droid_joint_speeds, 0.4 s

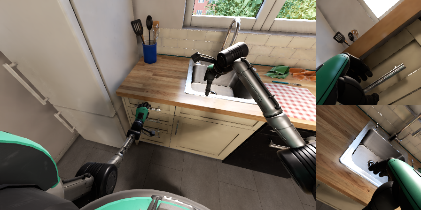R joints 53 19 -41 89 24 -89 38, 589 -92 323, 0 0 -100, 100 0 0, 96, tips 15 -12 123, 21 106 124, 4 106 125, -13 107 122, -28 104 102. L joints 16 -2 9 44 -15 34 8, 600 223 45, 82 0 -58, -58 1 -82, 36, tips 15 -21 125, 21 -72 125, 4 -72 125, -12 -73 122, -27 -75 109. Torso joints 380. Base. Head 14 46. Camera 86 20 678, 66 17 -73, 25 -97 0

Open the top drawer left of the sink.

[0.00, 0.00, 0.00, 0.00, 0.00, 0.00, 0.00, 0.00, 0.000, 0.000, 0.000, 0.000, 0.000, 0.000, 0.000, 0.000, 0.000, 0.000, 0.000, 0.000, 0.000, 0.000, 0.000, 0.18, 0.01, 0.03, -0.31, 0.01, 0.13, -0.05, 0.63, 0.000, 0.000, 0.000, 0.000, 0.000, 0.000, 0.000, 0.000, 0.000, 0.000, 0.000, 0.000, 0.000, 0.000, 0.000, 0.000, 0.000, 0.000, 0.000, 0.00, 0.00]
